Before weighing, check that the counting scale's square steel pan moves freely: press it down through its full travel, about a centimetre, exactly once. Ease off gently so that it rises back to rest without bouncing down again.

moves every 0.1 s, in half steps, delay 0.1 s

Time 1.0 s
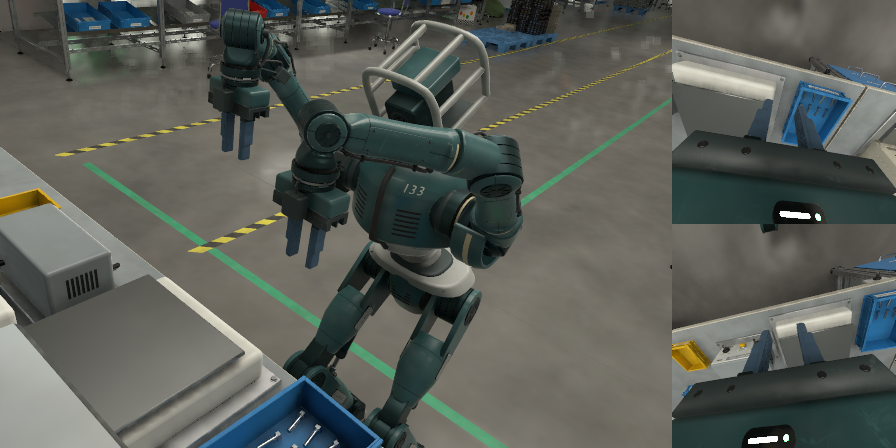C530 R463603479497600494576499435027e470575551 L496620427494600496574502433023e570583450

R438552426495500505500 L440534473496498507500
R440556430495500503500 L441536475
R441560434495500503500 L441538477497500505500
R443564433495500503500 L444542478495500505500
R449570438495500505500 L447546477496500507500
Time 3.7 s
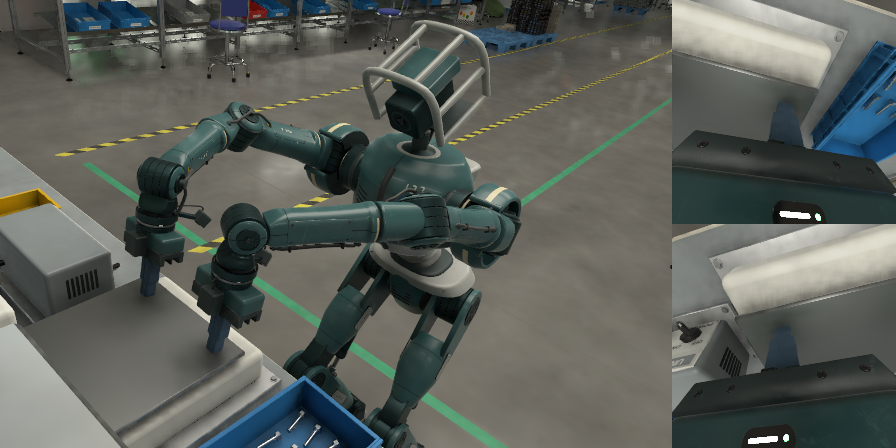C530 R434655444489598482576497435000e460605526 L468655415482598489575506434000e548607447

hold
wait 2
R500504500 L500506500
R500510500 L500510500
R500516500 L500514500
R500522500 L500516498e502512491
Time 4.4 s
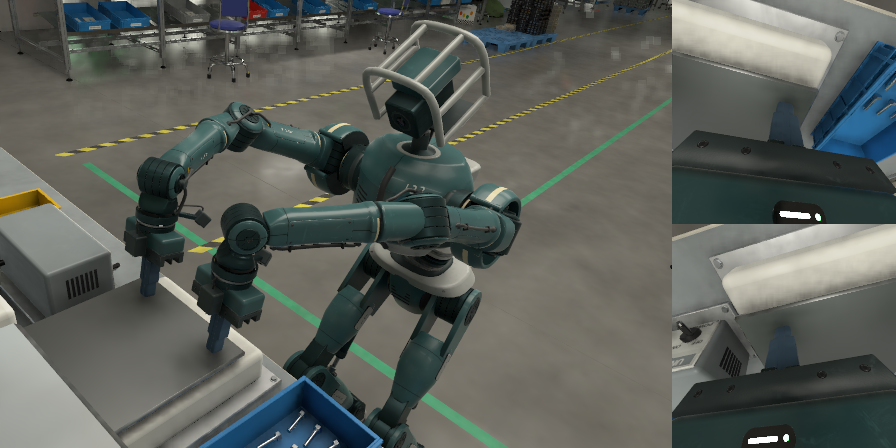C530 R434655444489598482576497435000e459605526 L468657415482598489574506434000e548607447

R500526500 L500518498e502514489
R500532500502500500500 L500522498
R500536500 L500526498
R500540500 L500532498
R500544500 L500536498
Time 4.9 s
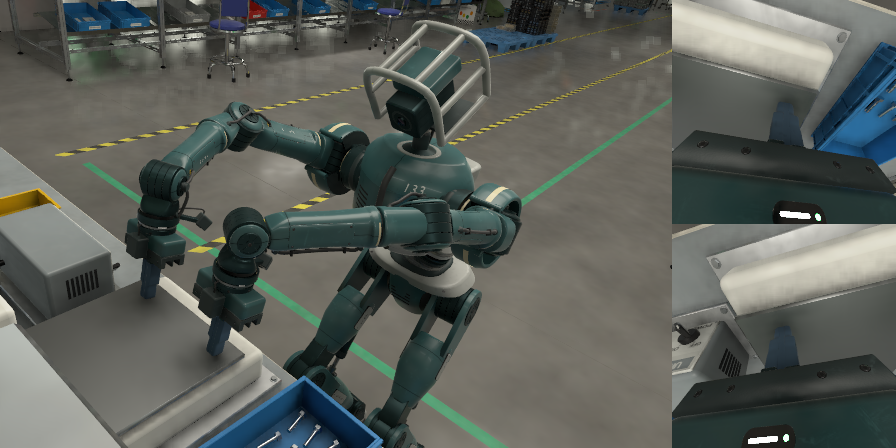C530 R434657444488597481576497435000e459606527 L468658415480597488575507434000e549608445

R500548500 L500540498
R500550500 L500542498
R500552500 L500544498
R500554500 L500546498
R500554500 L500546498
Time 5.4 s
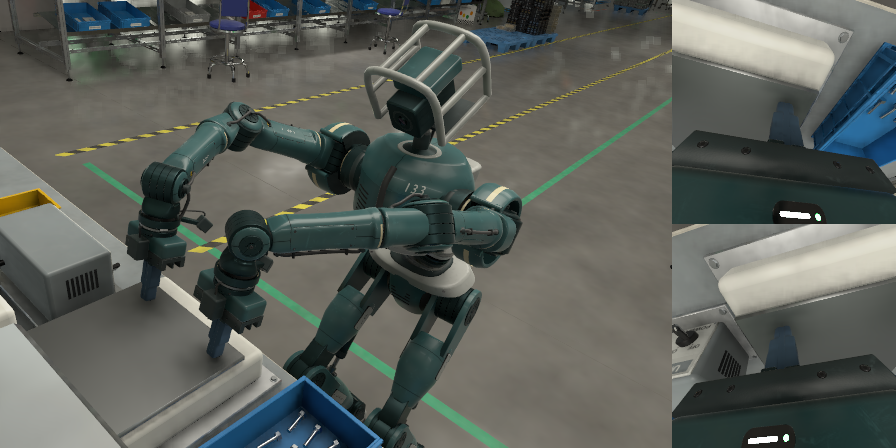C530 R434658444487597480575496434000e458606527 L468659415479597488575507434000e550609444

R500554500 L500546498
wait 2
R500552500 L500544498
R500548500 L500540498
R500542500 L500534498
R500536500 L500528498
R500530500 L500522498
R500526500 L500518498
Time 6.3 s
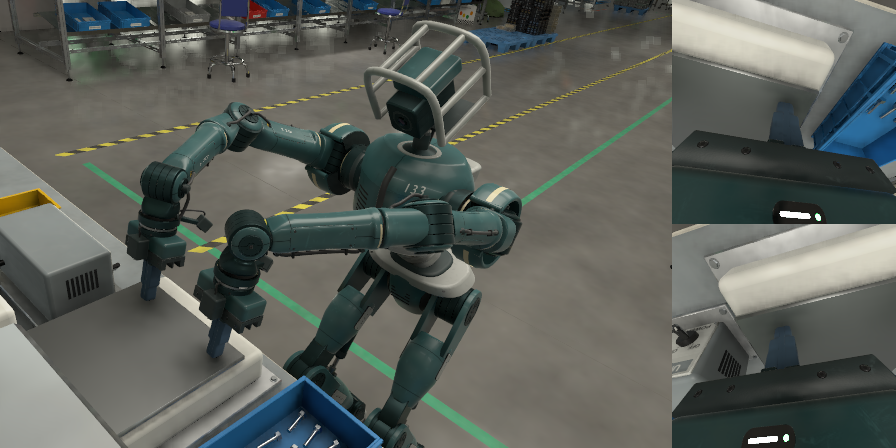C530 R434657444487597480575496434000e459606527 L468659415480597488575507434000e550609445

R500522500 L500514498
R500518500 L500510498
R500514500 L500506498
R500510500 L500502498
R500506500 L500498498
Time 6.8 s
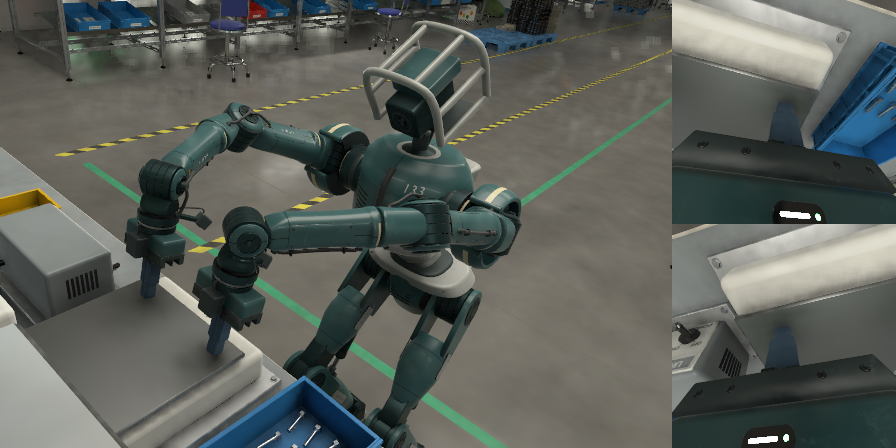C530 R434656444488598482575497434000e459606527 L468657415481598489575507434000e549609446

R500502500 L500494498
R500498500 L500490498
R500492500502500500540 L500484498500500500540
R500484500500500500540 L500480500500500500540
R500476500500500500540 L500476500500500500540
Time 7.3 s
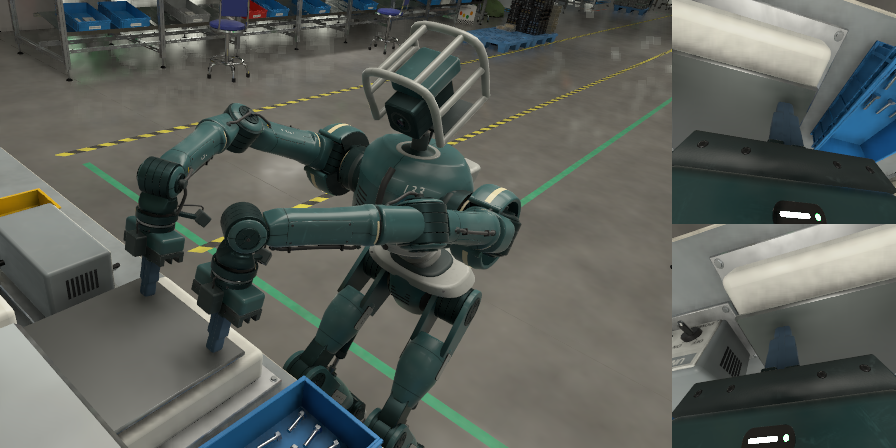C530 R434654444489598483576497435004e460605526 L468655415482598489575506434004e548608447

R500468502500500500540 L500468502500500500540
R503458503500500500540 L503460503500500500540
R508446508500500500540 L508448508500500500540
R513438513500500500540 L513440513500500500540
R519438518500500500540 L519438520500500500540
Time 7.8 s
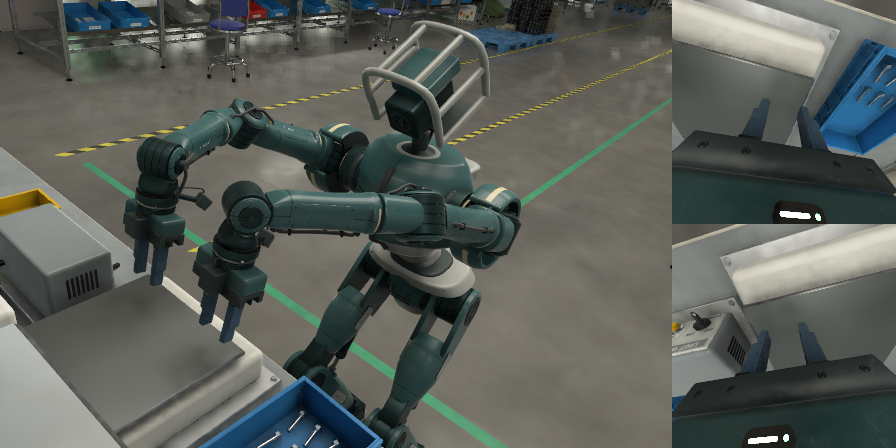C530 R435643446489598483576497435049e462601527 L469644416482598489575506434049e548604449

R521442520500500500540e509462521 L522442522500500500540
R521452520500500500540e507464523 L522452522500500500540
R519464520500502500539 L519464520500500500539
R514478515 L514478515
R510486508 L508486508
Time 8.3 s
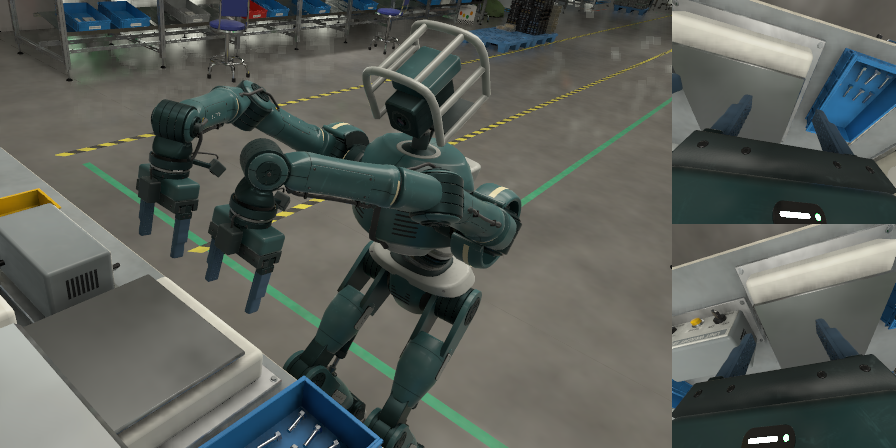C530 R440631451489598483575497434094e463593532 L474631421482598489574506434094e554595449

R505492503 L505494503
hold
hold
hold
hold
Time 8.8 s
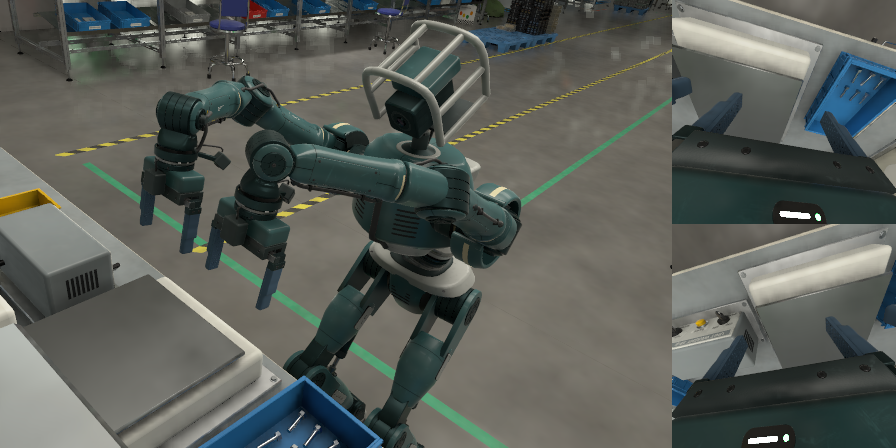C530 R441629452489598483575497434110e464592532 L475630422482598489575506434110e555595449

hold
hold
hold
hold
hold
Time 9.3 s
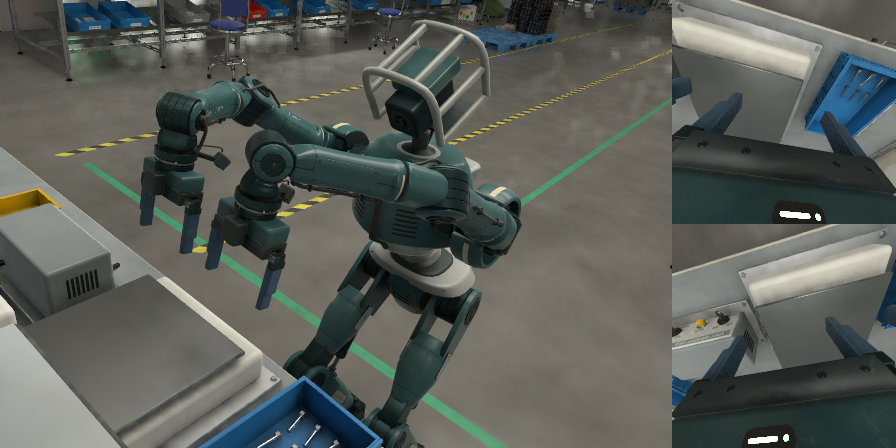C530 R441629452489598483575497434110e464592532 L475630422482598489575506434110e555595449

done
